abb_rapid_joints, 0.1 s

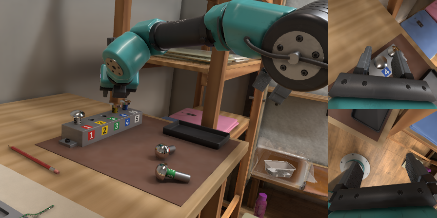R joints -7 17 130 -48 19 -169, 547 -237 153, 37 13 -92, 58 -81 11, 94. L joints -16 74 32 18 35 132, 931 -57 107, 55 -59 -59, -73 -68 -1, 45. Camera 457 582 281, 43 -87 -26, -88 -47 11
T_ROB_R: MoveAbsJ [-7.2,16.9,129.9,-47.9,18.7,-169.5], vmax, fine, tool0;
T_ROB_R: g_MoveTo 94.0;
T_ROB_L: MoveAbsJ [-16.4,74.0,32.3,18.0,35.3,131.5], vmax, fine, tool0;
T_ROB_L: g_MoveTo 45.3;

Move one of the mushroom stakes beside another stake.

T_ROB_L: MoveAbsJ [-16.3,74.2,32.4,18.2,35.0,131.3], vmax, fine, tool0;
